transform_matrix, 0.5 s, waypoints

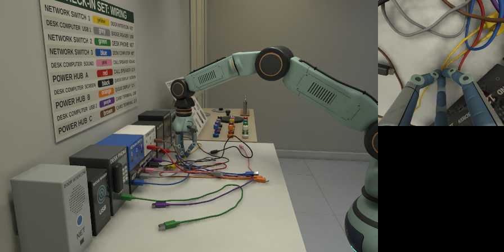R 586 -205 16, 0 1 -100, 100 4 0, 1, tips 0 -6 148, 9 5 148, -7 5 148. Base. Camera 354 903 381, 18 -96 -22, -98 -19 -1
matrix: -0.042 0.999 -0.004 0.586 0.999 0.042 0.010 -0.205 0.010 -0.003 -1.000 0.016; gripper: 0.001; thumb: 0.000 -0.006 0.148; index: 0.009 0.005 0.148; middle: -0.007 0.005 0.148
base: 0.000 0.000 0.000

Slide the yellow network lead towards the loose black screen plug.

matrix: -0.047 0.999 -0.008 0.584 0.999 0.047 0.007 -0.205 0.008 -0.008 -1.000 0.020; thumb: 0.000 0.002 0.143; index: -0.003 -0.002 0.141; middle: 0.003 -0.002 0.141
